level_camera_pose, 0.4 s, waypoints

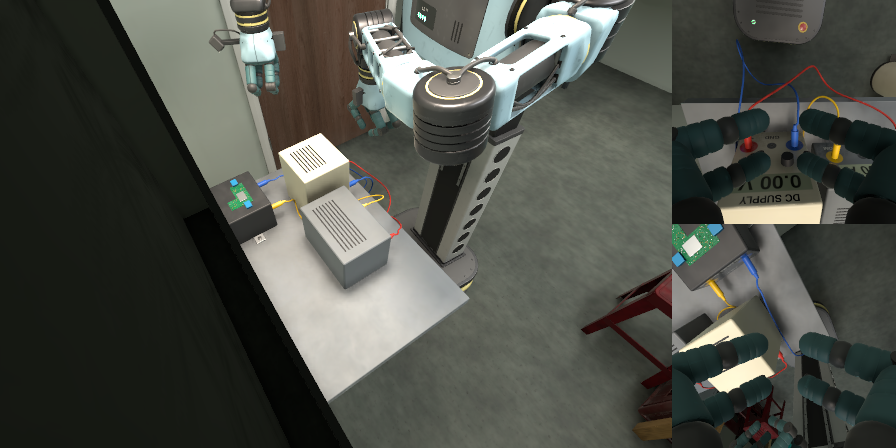R -166 420 665, 1 100 -9, -6 9 99, 19, tips 19 -18 109, 19 18 109, -19 18 110, -19 -17 109. L 67 510 640, 5 100 -3, 55 -5 -84, 18, tips 19 17 109, 19 -17 109, -19 -18 109, -19 18 109. Base. Camera 662, -3 81 59, 100 4 0
R458605416501600491494509599019t500500500i500500500m500500500r500500500 L517628410505600497555495416018t500500500i500500500m500500500r500500500 B500500500

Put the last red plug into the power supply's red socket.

R458605416501600491494509599020 L517627410506600498555495416018m500499500r500499500
